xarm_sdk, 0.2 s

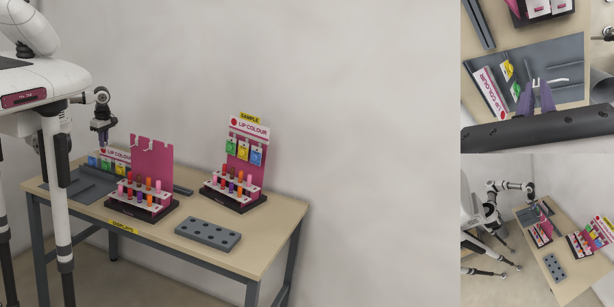R 626 123 215, 2 1 -100, -100 0 -2, 11. Base. Camera -721 -1113 948, 84 38 -39, 44 -89 8
arm.set_servo_cartesian([626.1, 123.1, 214.7, -179.0, 0.6, -89.8])
arm.set_gripper_position(87)
base.move(0.0, 0.0, 0.0)

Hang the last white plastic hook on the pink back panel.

arm.set_servo_cartesian([616.8, 67.3, 246.7, -179.1, 0.1, -89.8])
arm.set_gripper_position(2)
